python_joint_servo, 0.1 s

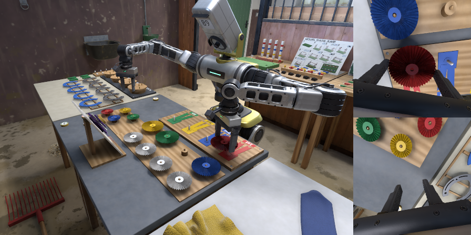R joints 131 72 -123 104 -77 93 -12, 400 -380 121, 0 0 -100, 64 -77 0, 48. L joints 109 73 -102 131 -82 91 -143, 322 269 78, 1 0 -100, -35 -94 0, 103. Torso joints 312. Base. Camera 893 721 537, -54 -71 -45, -80 60 0
right.servo_j([2.283, 1.259, -2.148, 1.807, -1.345, 1.627, -0.202])
right.gripper.move(0.048)
left.servo_j([1.910, 1.279, -1.780, 2.294, -1.427, 1.588, -2.490])
left.gripper.move(0.103)
torso.move(0.312)
base.move(0.000, 0.000, 0.000)

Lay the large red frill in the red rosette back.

right.servo_j([2.283, 1.259, -2.148, 1.807, -1.346, 1.626, -0.202])
left.servo_j([1.893, 1.356, -1.790, 2.340, -1.458, 1.593, -2.518])
left.gripper.move(0.101)
